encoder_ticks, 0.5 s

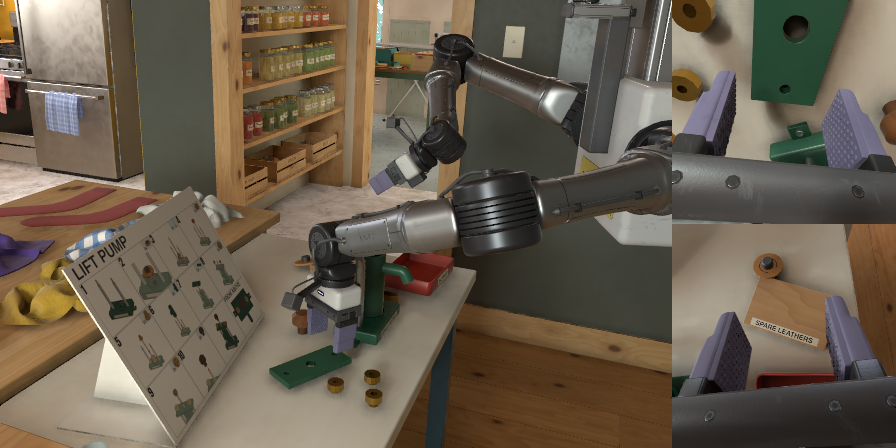R joints 112 40 -126 134 39 -86 -59, 495 -213 213, 75 -25 -62, -32 -95 0, 57. L joints 89 35 -113 86 88 -66 -88, 582 219 52, 4 2 -100, 64 -77 1, 66. Torso joints 303. Base. Camera 534 1226 617, 4 -94 -33, -100 -5 3
3323,2508,610,3569,2488,1070,1380,57,3064,2446,757,3026,3055,1298,1045,66,303,0,0,2048

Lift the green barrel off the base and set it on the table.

3323,2508,610,3569,2487,1070,1380,57,3159,2481,703,3243,2861,1284,1121,66,304,0,0,2048
